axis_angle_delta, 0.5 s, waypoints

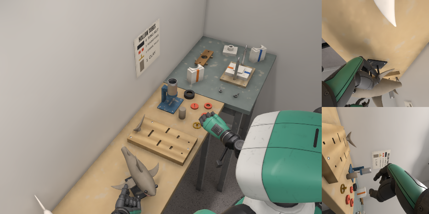R 506 -218 134, 74 -48 -47, 67 52 53, 16, tips 15 25 124, 15 68 126, 6 44 74, -10 40 66, -22 39 59. L 441 218 93, 81 -59 1, 12 18 98, 0, tips 16 -39 124, 16 -55 126, 7 -45 63, -10 -43 56, -22 -42 51. Base. Camera -103 437 1056, 59 -41 -69, -57 -82 -1

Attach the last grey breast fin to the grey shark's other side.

right position: 0.0 0.0 0.0; gripper: 1.6; thumb: 0.0 0.0 0.0; index: 0.0 0.0 0.0; middle: 0.0 0.0 0.0; ring: 0.0 0.0 0.0; little: 0.0 0.0 0.0
left position: -0.1 -1.1 0.2; thumb: 0.2 -1.3 -0.4; index: 0.2 1.2 -0.5; middle: 0.0 0.0 0.0; ring: 0.0 0.0 0.0; little: 0.0 0.0 0.0
base: 0.0 0.0 0.0
